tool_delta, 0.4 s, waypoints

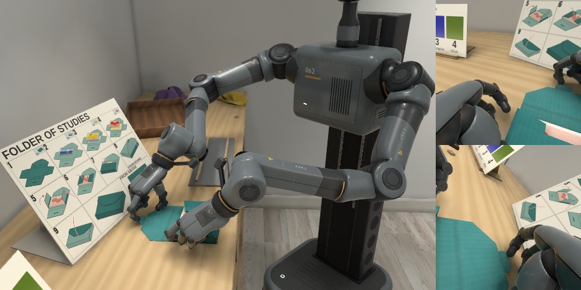R -209 577 849, -7 100 -6, -75 -9 -65, 34, tips 16 12 111, 27 83 114, 6 44 75, -12 33 68. L -84 560 732, -21 85 49, 83 -11 55, 35, tips 19 -11 112, 27 -81 114, 6 -44 75, -12 -33 67. Base. Camera 585, -1 40 91, 100 3 0

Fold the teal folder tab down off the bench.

R508492502504500500501t501499501i500499499m500500500r500500500 L497499504500500500499t499500501i500500500m500500500r500500500 B500500500
